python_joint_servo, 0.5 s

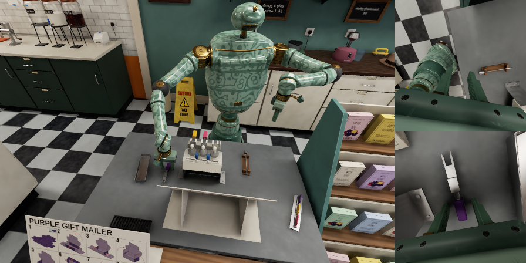R joints 67 54 -91 60 -112 72 0, 486 -475 20, 0 1 -100, -24 -97 -1, 48. L joints 90 40 -88 121 122 -110 -12, 380 138 237, -1 -1 -100, 78 -63 0, 33. Torso joints 385. Base. Camera 1161 -394 858, -75 9 -66, 12 99 1
right.servo_j([1.163, 0.946, -1.582, 1.050, -1.960, 1.257, 0.008])
right.gripper.move(0.048)
left.servo_j([1.564, 0.697, -1.534, 2.116, 2.130, -1.927, -0.209])
left.gripper.move(0.033)
torso.move(0.385)
base.move(0.000, 0.000, 0.000)

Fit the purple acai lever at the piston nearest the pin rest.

right.servo_j([1.166, 0.949, -1.583, 1.055, -1.962, 1.261, 0.010])
right.gripper.move(0.010)
